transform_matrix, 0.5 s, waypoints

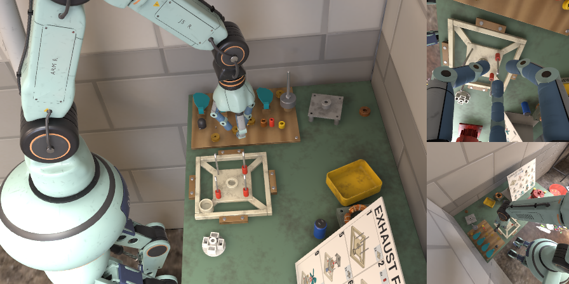R 381 -8 143, 1 -1 -100, 87 -49 1, 26, tips 0 -21 146, 18 11 147, -18 10 146. Base. Camera 215 -779 1035, 8 64 -77, 96 -25 -10
matrix: 0.488 0.873 0.005 0.381 0.873 -0.488 -0.009 -0.008 -0.005 0.009 -1.000 0.143; gripper: 0.026; thumb: 0.000 -0.021 0.146; index: 0.018 0.011 0.147; middle: -0.018 0.010 0.146
base: 0.000 0.000 0.000

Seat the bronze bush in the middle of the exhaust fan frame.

matrix: 0.206 0.978 0.009 0.464 0.979 -0.206 0.001 0.074 0.003 0.009 -1.000 0.133; gripper: 0.025; thumb: 0.000 -0.020 0.146; index: 0.018 0.010 0.147
